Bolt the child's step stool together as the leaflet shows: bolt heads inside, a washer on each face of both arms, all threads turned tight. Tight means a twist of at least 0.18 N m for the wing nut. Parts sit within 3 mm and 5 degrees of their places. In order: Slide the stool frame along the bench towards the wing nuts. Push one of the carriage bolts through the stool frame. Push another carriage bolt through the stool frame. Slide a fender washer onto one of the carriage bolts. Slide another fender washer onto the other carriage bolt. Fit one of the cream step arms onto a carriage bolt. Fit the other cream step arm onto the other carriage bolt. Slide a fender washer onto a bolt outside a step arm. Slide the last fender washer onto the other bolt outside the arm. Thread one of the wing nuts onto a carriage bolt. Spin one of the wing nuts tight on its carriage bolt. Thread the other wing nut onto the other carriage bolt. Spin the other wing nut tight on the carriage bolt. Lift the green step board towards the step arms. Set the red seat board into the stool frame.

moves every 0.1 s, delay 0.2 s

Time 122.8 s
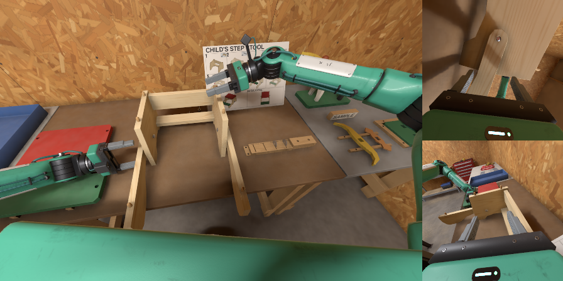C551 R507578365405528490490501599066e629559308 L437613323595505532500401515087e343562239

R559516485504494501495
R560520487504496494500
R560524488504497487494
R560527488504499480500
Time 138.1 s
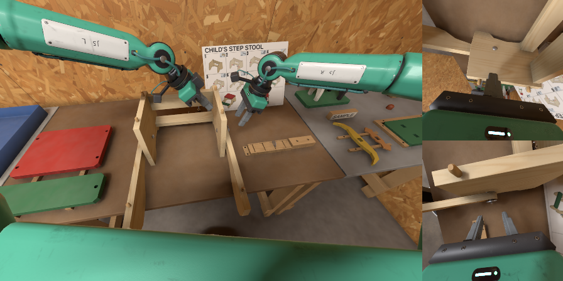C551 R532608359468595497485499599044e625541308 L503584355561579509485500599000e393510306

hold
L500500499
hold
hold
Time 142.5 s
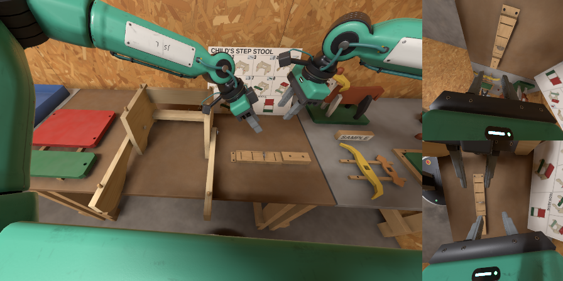C551 R566581341482598513491485599044e650530275 L545596334556582490503510599042e438508321

R539466481501499499500 L511555502507503517500
R539466482501499498500 L505535502504502509500
R536468483502499498500 L501512500
R521478488 L498499500500500500500
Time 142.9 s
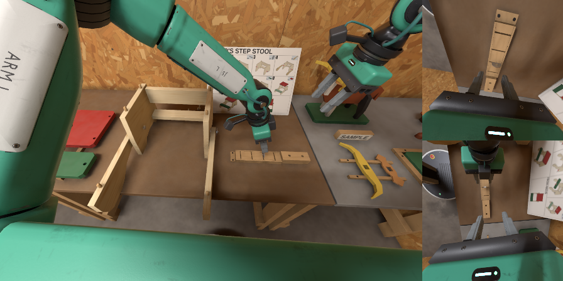C551 R583567333483598514490484598044e657533261 L552620333532595498505500600042e466508318

R507491494
hold
hold
hold
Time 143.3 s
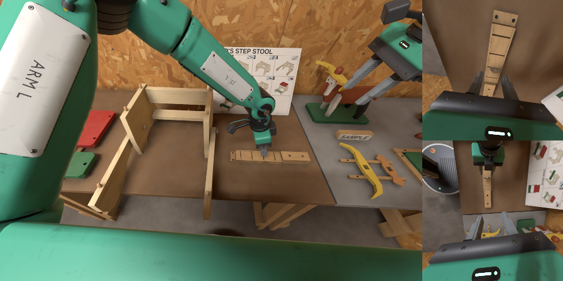C551 R591560330484598515489483598044e660534256 L552621334531595498505500600042e466509318

hold
hold
hold
R498499500e499496500
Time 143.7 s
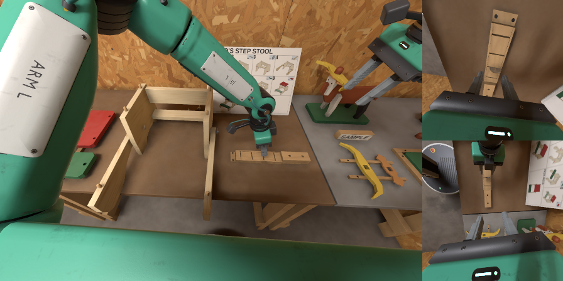C551 R591560330484598515489483598044e659534256 L552621334531595498505500600042e466509318

R497498500 L498499500
hold
hold
hold
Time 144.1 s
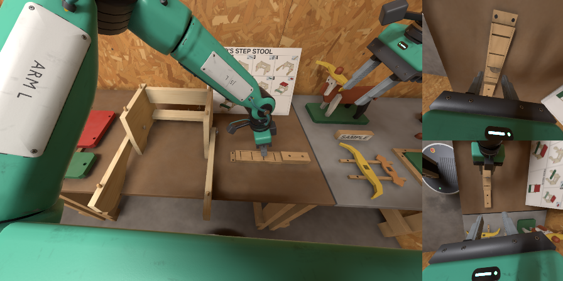C551 R591560330484598515489483598044e659533256 L552621334531595498505500600042e466509318

hold
hold
hold
hold
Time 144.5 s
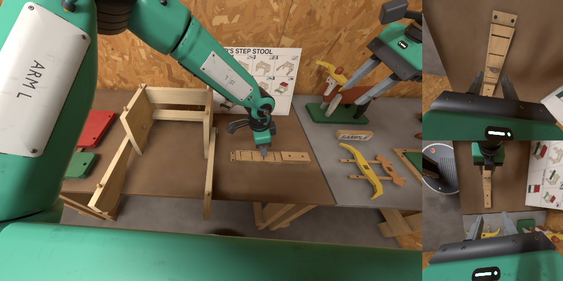C551 R591560330484598515489483598044e659533256 L552621334531595498505500600042e466509318

hold
hold
hold
hold
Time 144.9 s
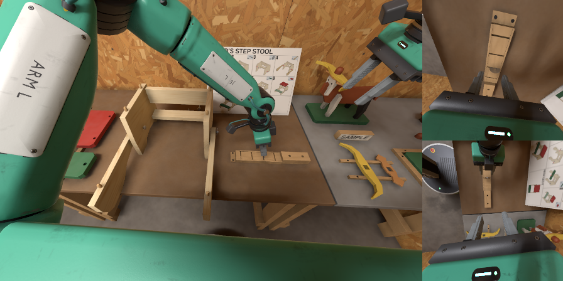C551 R591560330484598515489483598044e659533256 L552621334531595498505500600042e466509318

L501510500
L503521502
L504523502
L503518501e508516506
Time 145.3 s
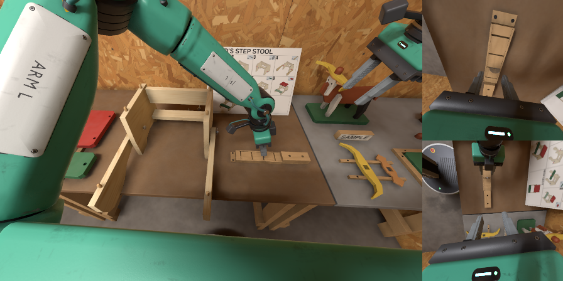C551 R591560330484598515489483598044e659533256 L552624334531595498505500600042e468512319

L502513499e506513505
L502509499e504510504
hold
hold
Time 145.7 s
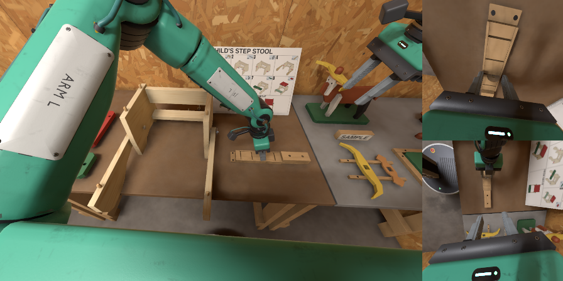C551 R591560330484598515489483598044e659533256 L554631335531595498505500600042e471516321

hold
L499499499500500500460
L499499499500500500460
L499499499500500499465
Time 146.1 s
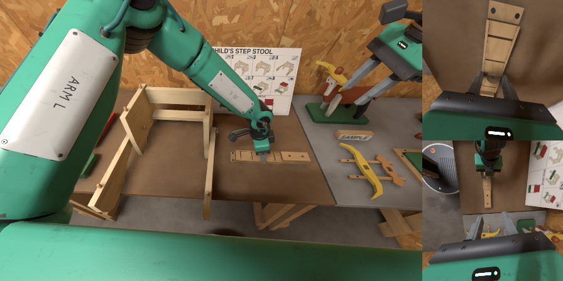C551 R591560330484598515489483598044e659533256 L554632335531595498505500600035e471517321

hold
hold
hold
hold
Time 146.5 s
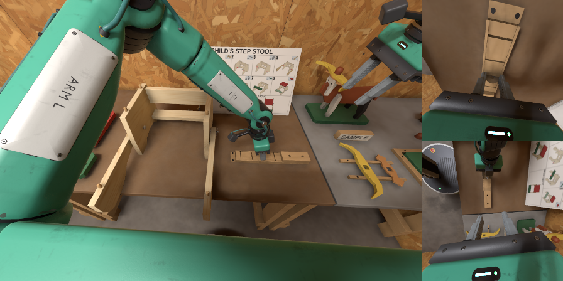C551 R591560330484598515489483598044e659533256 L554632335532595498505500600029e471517321

hold
hold
hold
hold
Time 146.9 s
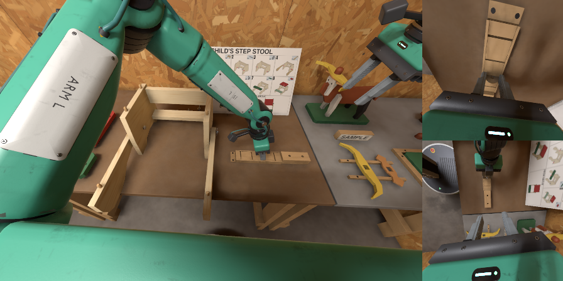C551 R591560330484598515489483598044e659533256 L554632335532595498505500600029e471517321

L499487499
R495500500499499501496 L498473500
R474505506494496506500 L495456501499500497500
R451510513489493512492 L490446501498501494500
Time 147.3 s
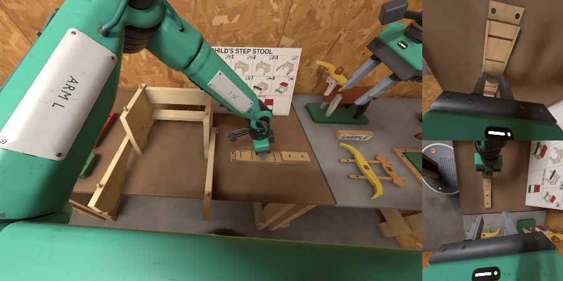C551 R591560330484598515489483598044e659533256 L554629335532595498505500600029e469514320

R438512519488492514500 L480442503496503489500
R436511519489493513496e475491547 L472444504494504485500
R437510518490494511500 L466446503493504483500
R439509516491496509495 L462449502494504483500
